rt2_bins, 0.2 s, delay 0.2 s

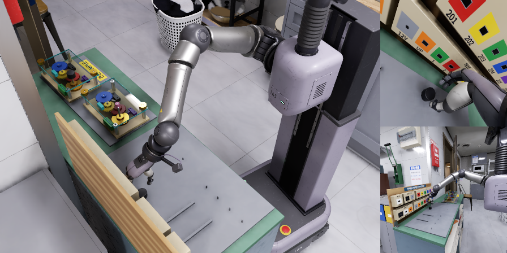R 624 -7 62, -1 -1 -100, 99 -15 -1, 38, tips 13 14 105, 20 64 105, 5 65 105, -8 34 55. Base. Camera 845 648 1054, -35 -58 -74, -85 52 0

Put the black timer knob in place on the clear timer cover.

0 128 128 128 128 127 128 135 128 128 128 128 128 128 128 128 128 128 128 128 128 128 128
